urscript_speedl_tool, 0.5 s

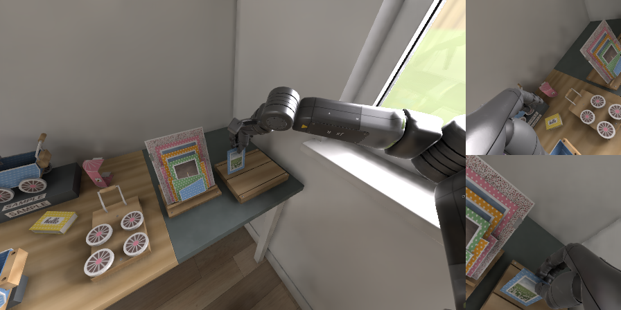R 29 324 434, -5 99 9, -52 -11 85, 0, tips 15 42 123, 24 52 124, 6 53 124, -10 40 59, -21 39 53. L -363 148 106, 0 100 0, 18 0 -98, 96, tips 15 12 123, 21 -106 124, 4 -106 125, -13 -107 122, -28 -104 102. Base. Head -11 29. Camera 1270, 2 63 78, 100 -3 0

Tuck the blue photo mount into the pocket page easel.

speedl(in_tool([0.033, -0.001, -0.044, -0.01, 0.02, -0.02]), a=5) # right
rq_move(255) # right
set_thumb([0.000, 0.000, 0.000]) # right
set_index([0.000, 0.000, 0.000]) # right
set_middle([0.000, 0.000, 0.000]) # right
set_ring([-0.001, 0.003, -0.004]) # right
set_little([-0.001, 0.002, -0.001]) # right
speedl(in_tool([0.000, 0.000, 0.000, 0.00, 0.00, 0.00]), a=5) # left
rq_move(0) # left
set_thumb([0.000, 0.000, 0.000]) # left
set_index([0.000, 0.000, 0.000]) # left
set_middle([0.000, 0.000, 0.000]) # left
set_ring([0.000, 0.000, 0.000]) # left
set_little([0.000, 0.000, 0.000]) # left
set_base([0.000, 0.000, 0.000])
set_head([0.00, 0.00])
